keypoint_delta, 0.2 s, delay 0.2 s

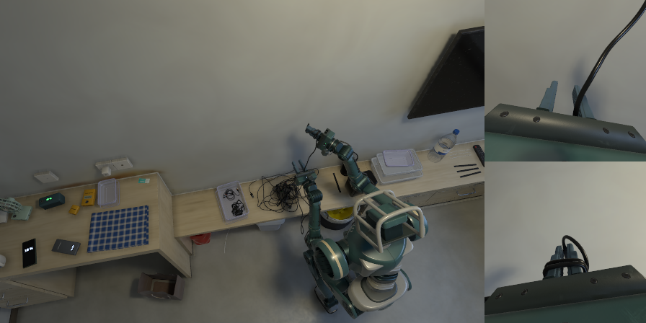R 237 1307 930, -78 -13 61, 19 -98 3, 9. L 192 1521 865, -36 -4 93, 91 20 36, 30. Base. Camera 1998, -6 86 50, 100 7 0

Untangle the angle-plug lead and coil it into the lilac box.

R470488457496479491494496490 L493498504518509502514526509 B500500500
